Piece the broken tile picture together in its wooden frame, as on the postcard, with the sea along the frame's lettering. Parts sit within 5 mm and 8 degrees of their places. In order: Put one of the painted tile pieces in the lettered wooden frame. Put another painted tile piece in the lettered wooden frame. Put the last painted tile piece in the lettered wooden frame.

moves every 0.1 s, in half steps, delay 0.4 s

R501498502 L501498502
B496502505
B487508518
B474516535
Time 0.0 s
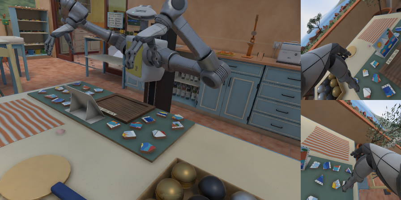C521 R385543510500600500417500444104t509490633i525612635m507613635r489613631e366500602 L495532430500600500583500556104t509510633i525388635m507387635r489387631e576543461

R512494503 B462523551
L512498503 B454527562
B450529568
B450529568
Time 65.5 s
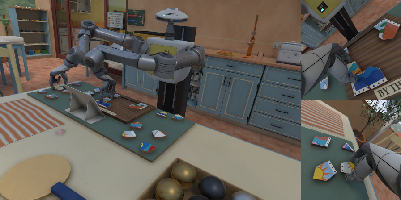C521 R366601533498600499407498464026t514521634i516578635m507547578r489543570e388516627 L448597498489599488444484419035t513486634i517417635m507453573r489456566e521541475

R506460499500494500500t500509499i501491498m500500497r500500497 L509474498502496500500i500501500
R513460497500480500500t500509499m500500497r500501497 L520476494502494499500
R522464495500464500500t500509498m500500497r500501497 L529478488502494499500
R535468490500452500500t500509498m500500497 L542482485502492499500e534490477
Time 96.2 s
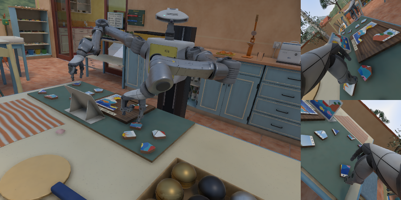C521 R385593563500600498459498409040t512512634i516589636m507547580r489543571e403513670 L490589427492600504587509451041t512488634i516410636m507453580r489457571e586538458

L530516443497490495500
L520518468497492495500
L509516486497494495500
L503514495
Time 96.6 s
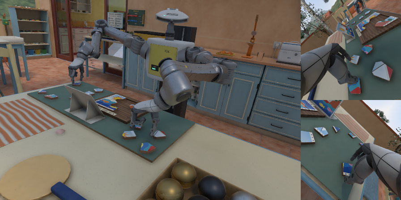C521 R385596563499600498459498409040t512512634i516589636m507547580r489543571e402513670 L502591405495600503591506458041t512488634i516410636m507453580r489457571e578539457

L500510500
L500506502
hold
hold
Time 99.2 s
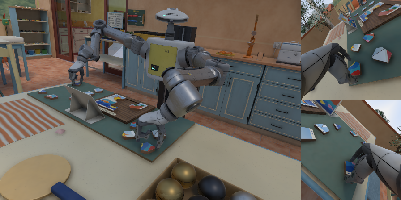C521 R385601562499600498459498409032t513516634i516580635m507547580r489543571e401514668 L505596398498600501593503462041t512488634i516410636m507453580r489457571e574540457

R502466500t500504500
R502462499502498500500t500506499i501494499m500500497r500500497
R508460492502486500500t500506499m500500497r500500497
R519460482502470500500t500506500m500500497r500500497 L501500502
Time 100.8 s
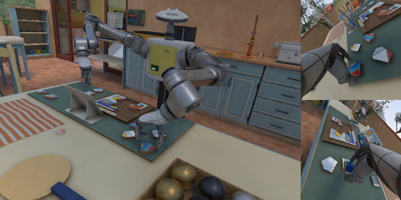C521 R416587527499600501553501415030t513517634i517579635m507548573r489544564e392505629 L505596398498600501593503462041t512488634i516410636m507453580r489457571e575541457

R582498410500438500500e525542354
R582498410500440502500e540542353
R582498410500438502500e555544352
R582498410500438502500e571544354
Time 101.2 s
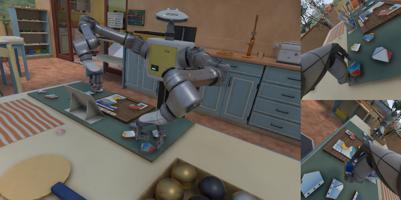C521 R435587506498600501588502452030t513517634i517579635m507548573r489544564e393510600 L505596398498600501593503462041t512488634i516410636m507453580r489457571e575540457

R580500412500438502500e586548358
R579504414497438503500e604544362
R574508421497438503500e618540373
R563512432497438503500e627536386
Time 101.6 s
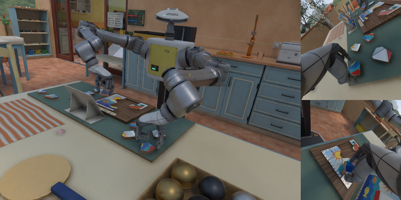C521 R450587489497600500599503490030t513517634i517579635m507548573r489544564e403518570 L505596398498600501593503462041t512488634i516410636m507453580r489457571e575540457

R546514451497442503500
R530516470497448503500
R514516485497460503500
R505516497499474504500
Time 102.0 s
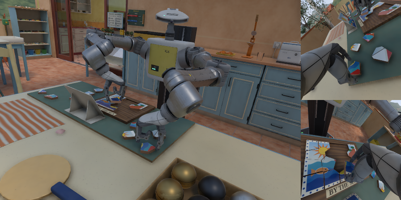C521 R467589470497600498592504539030t513517634i517578635m507548573r489544564e426526544 L505596398498600501593503462041t512488634i516410636m507453580r489457571e575540457

R500512502499488504500
R497508503
hold
hold
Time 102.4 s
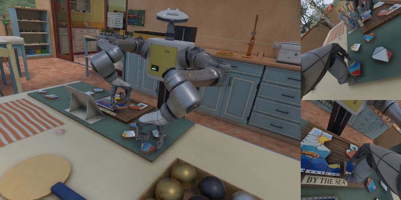C521 R470593467497600496579505561030t513517634i517578635m507548573r489544564e441531535 L505596398498600501593503462041t512488634i516410636m507453580r489457571e575540457

hold
hold
R499498504
R497498505
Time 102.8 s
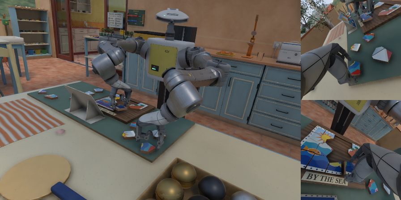C521 R470594467496600496578506562030t513517634i517578635m507548573r489544564e442531535 L505596398498600501593503462041t512488634i516410636m507453580r489457571e575540457

hold
R499498506
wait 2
R499500506499496498500 L501500506498500500500
R496504507495492497500 L500506508
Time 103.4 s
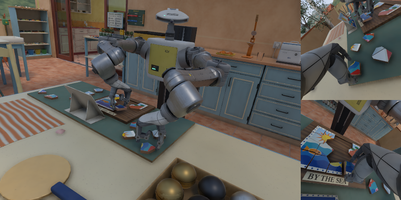C521 R469594467496600496578506562030t513517634i517578635m507548573r489544564e441531535 L505596398498600501593503462041t512488634i516410636m507453580r489457571e575540457

R497508505 L500510508
R497510503 L498510508
R499510504 L499510506
R499510504 L501510504498498500500
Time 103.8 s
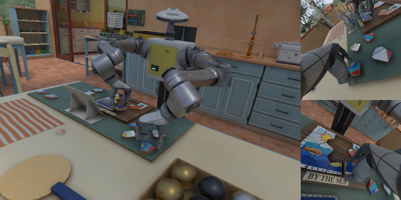C521 R469594468497600494577506564030t513517634i517578635m507548573r489544564e440532536 L505597398498600501593502462041t512488634i516410636m507453580r489457571e576541457

R499508504 L501508504
R497506503
L499500504
R497500503
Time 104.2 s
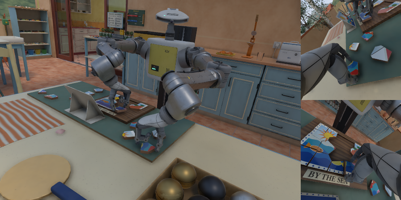C521 R469597467497600494576506564030t513517634i517578635m507548573r489544564e439533536 L505600398498600501593502463041t512488634i516410636m507453580r489457571e577542457

hold
hold
hold
hold
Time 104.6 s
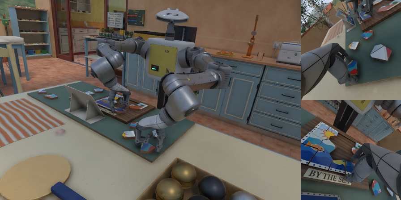C521 R468598467497600494576506564030t513517634i517578635m507548573r489544564e440534536 L505601398498600500593502463041t512488634i516410636m507453580r489457571e577543457

hold
L499496506
L498496508
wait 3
Rm500500499 L501498502502502500500
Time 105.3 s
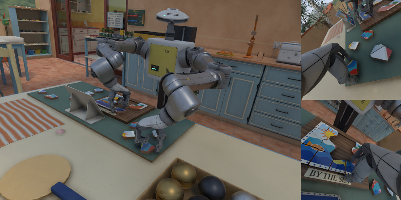C521 R468598467497600494576506564030t513517634i517578635m507548573r489544564e440534536 L505601399498600500593502463041t512488634i516410636m507453580r489457571e577543457

Rt500503500i500497500 Lt500499500i500501500
Rt500501500i500499500m500500501 Lt501496500i500504500
Rt500499500i500501500m500500501
Li500504500
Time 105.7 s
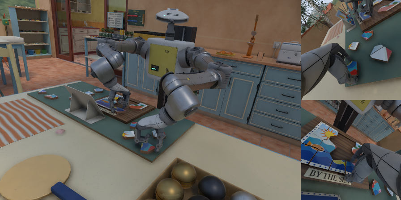C521 R468598467497600494576506564030t513517634i517578635m507548572r489544564e440534536 L505601399498600501593502463041t512488634i516410636m507453580r489457571e577543457

Rt500499500i500501500 L499498504i500505500
Rt500499500i500501500 Li500505500
Rt500497500i500505500m500500502r500500502 Lt500498500i500506500
Rt500498500i500506500m500500504r500499504 Lt500497500i500506500
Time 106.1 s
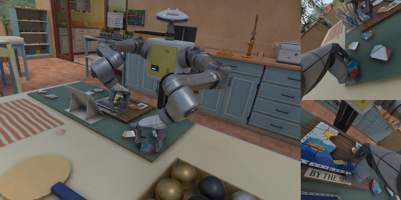C521 R468598467497600494576506564031t513516634i517580635m507548573r489544564e440534536 L505601399498600501593502462035t513485634i516415636m507453580r489457571e576543457

Rt500499500m500500505r500499505 Li500506500
Rt500501500m500500504r500499504 Lt500499500i500503499
R499496504m499500503r500500503 L501496504t500497500i500504499m500500498r500500498
R499488504 L501484504t500495500i500505499m500500497r500500497
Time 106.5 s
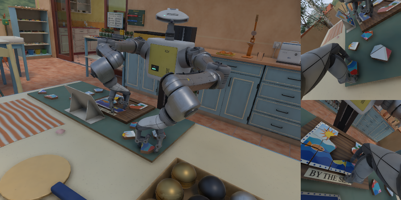C521 R468598467497600494576506564036t513514634i517585635m507547576r489544567e440534536 L505601399498600501593502462032t513485634i516420636m507453580r489457571e576543457

R499480504m500500501e509490498 L501470504498498500500m500500497
R498474508e504486499 L499460506m500500497r500499498
R493472513e498484501 L498458508500496500500
R482474523500502498500t500502500i500497500m500500499 L494462517501488502500
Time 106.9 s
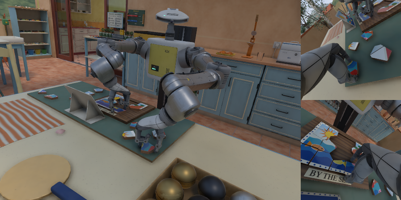C521 R468597467497600494576506564036t513515634i517586635m506547580r489543571e440534536 L505600399498600501593502462031t513485634i516422635m507453578r489457569e576543457

R472476533502502499500m500500498r500500498 L487464530500480502500
R461480544502502499500t500499500i500499500m500500501r500500501 L479470548500472502500e560476506
R453484553502502499500t500499500i500502500m500500501r500500501 L471474565501468504500
R447490560 L466480576501468504500
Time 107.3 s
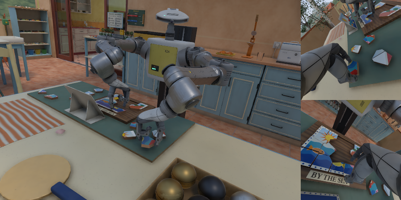C521 R466592470498600494577506564034t513516634i517585635m507547579r489544571e436530538 L504592400498600501595502468031t513485634i516421635m507453575r489456568e580539457

R447496560502502499500e445494543 L465486580501468504500
R445500559 L463490582501470504500
R446498557503502497500 L463492580501472504500
R445498559 L464496576501474504500
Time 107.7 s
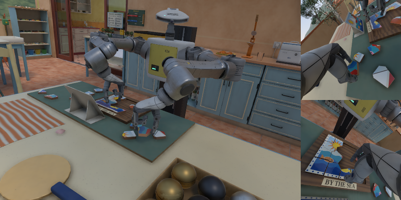C521 R458589479498600495577505563035t513515634i517585635m507547580r489543572e423528546 L498588411497600500599503487031t513485634i516422635m507453575r489456567e593533459

R447498560504502499500e459498546 L467498572501474504500
R447500560e463494547 L469498571501476504500
R448498558502502499500e463500547 L469498571499476504500t500496499r500500499
R445500559e464500549 L467498570499476504500
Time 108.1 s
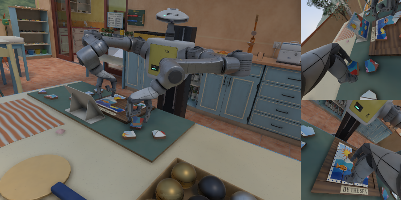C521 R446589491499600496578503562035t513515634i517586635m507547580r489544572e411527557 L491586427495600499600505508031t513485634i516422635m507453575r489456567e600529461

R445498559502502499500 L464498574499474504500t500496499
R447498560504502499500 L464500578501472504500t499496500
R448498558 L460498583499470504500t499496500
R448502558502500499500 L457500587499468504500t499495500e439528488
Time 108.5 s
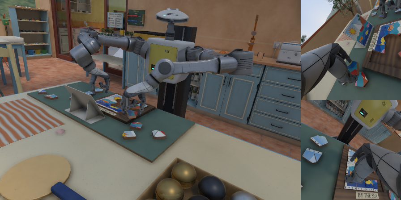C521 R435589502500600497579502561035t513515634i517586635m507547580r489544572e403525569 L484586441492600498596508525031t513485634i516422635m507453575r489456567e600528461

R450506556502502499500 L456502592499468504500t499495500
R456510549504502499500e484504535 L456504594499466504500t499495500
R464512539e488506524 L456508592498464501500t499496500
R475514527e493508515 L463510582498462501500t499496499
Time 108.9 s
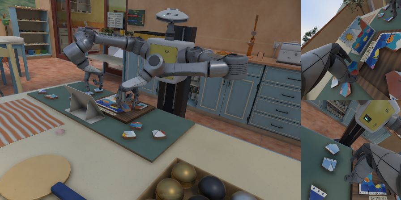C521 R423590516501600499580500560035t513515634i517586635m507547580r489544572e396525581 L475586460490599495587511548031t513485634i516422635m507453575r489456567e592534459

R485516519502502499500e496508507 L470514567498462501500t499496499
R494516509e500508498 L479516546498466501500t499495499
R500512502e501510494 L487516530498472501500t499495500
R502508500 L494516515498480500500t499496500
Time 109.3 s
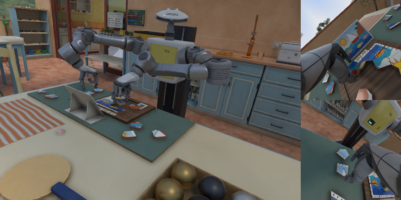C521 R416593523501600500580499560035t513515634i517586635m507547580r489544572e393526588 L466588477489599492572514568031t513485634i516422635m507453575r489456567e572540457

R504504501 L499514506498488500500t499496500
L501510502t499495500
R502500500 L502506500t499495500
L502502500t499495499
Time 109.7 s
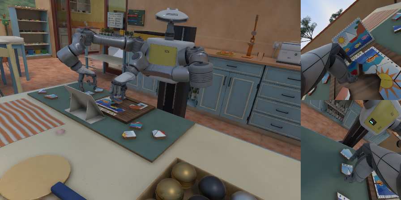C521 R415595524502600501581498559035t513515634i517586635m507547580r489544572e392527588 L463592482490599488558515580031t513485634i516422635m507453575r489456567e559545459

L502500500t499496499
Lt499496499
Lt499496500
Lt499495500
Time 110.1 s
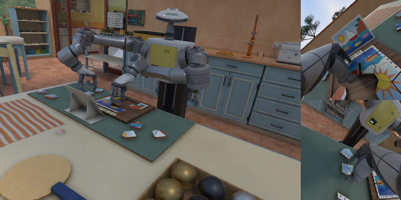C521 R415596524502600501581498559035t513515634i517586635m507547580r489544572e392528588 L463593482490599488557515581031t513485634i516422635m507453575r489456567e557546460

Lt499495500i501504500
R504498501 L502498499t499495500
R504498499 Lt499496499
L504500499t499496499
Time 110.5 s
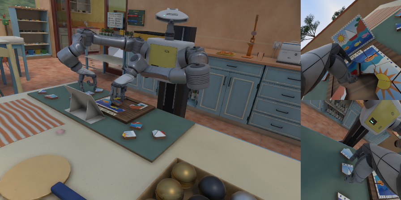C521 R415596524502600501581498559035t513515634i517586635m507547580r489544572e392528588 L463593482490599488557515581031t513485634i516422635m507453575r489456567e557547460

Lt499496499
Lt499496500
Lt499496500
R502500500 L501498502499500498500t499495500
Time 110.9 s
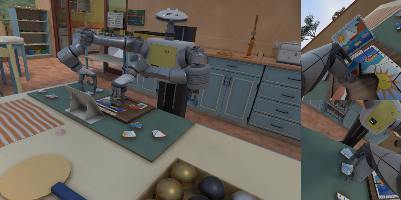C521 R416596523502600501581498559035t513515634i517586635m507547580r489544572e393528588 L464593482490599488557515581031t513485634i516422636m507453575r489456567e558547459

R504506501 L501500504494500492500t499495499
R504510501 L499500504492500492500t499496499
R501512502500500502500 L499500504494498492500t499496500
R501514502 L501502502t499496500
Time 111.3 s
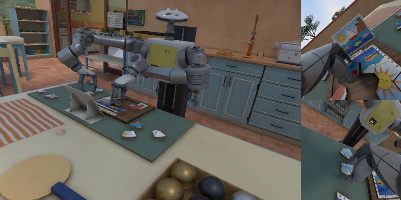C521 R416596523502600501581498559035t513515634i517586635m507547580r489544572e393528588 L464593482491599488557515581031t513485634i516422636m507453575r489456567e558547460

R504514501 L502506500499500498500t499495500
R504510501 L502510500t499495500
R502506500 L502512500t499496500
L500510502t499496499
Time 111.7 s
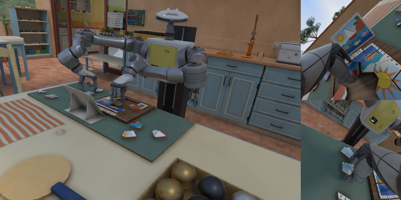C521 R416599523501600501581498559035t513515634i517586635m507547580r489544572e392529588 L464594482496599483557516580031t513485634i516422636m507453575r489456567e554546460

R502500500 L498506501t499496499
L496504501t499495499
L496502501500502500500t499496500
L496502501t499496500
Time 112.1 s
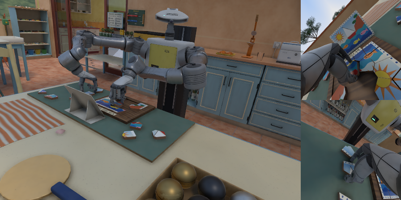C521 R416601523501600501581498559035t513515634i517586635m507547580r489544572e392530588 L463597482497599483558516580031t513485634i516422636m507453575r489456567e554547460

Lt499496500
Rt500501500 Lt499495499
L502502500t499495499
Lt499496500
